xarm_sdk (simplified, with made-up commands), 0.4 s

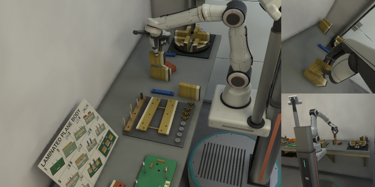R 557 -137 1064, 0 1 -100, 10 -99 -1, 21, tips 21 45 176, 34 88 178, 8 88 177, -14 60 80, -31 60 72. Base. Camera 55 1338 2164, 30 -67 -68, -94 -32 -9
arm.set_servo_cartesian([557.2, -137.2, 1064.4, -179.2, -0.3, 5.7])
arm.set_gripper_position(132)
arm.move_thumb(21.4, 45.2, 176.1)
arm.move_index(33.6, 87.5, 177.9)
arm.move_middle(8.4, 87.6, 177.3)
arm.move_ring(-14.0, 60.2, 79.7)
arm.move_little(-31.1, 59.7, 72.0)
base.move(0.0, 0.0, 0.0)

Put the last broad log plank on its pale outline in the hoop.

arm.set_servo_cartesian([508.8, -228.5, 1067.5, -180.0, 0.0, 4.2])
arm.set_gripper_position(40)
arm.move_thumb(23.3, 59.1, 172.2)
arm.move_index(32.6, 80.7, 176.0)
arm.move_middle(8.1, 81.2, 174.6)
arm.move_ring(-14.2, 60.5, 79.5)
arm.move_little(-30.6, 59.7, 71.8)
base.move(0.1, 0.0, 0.0)
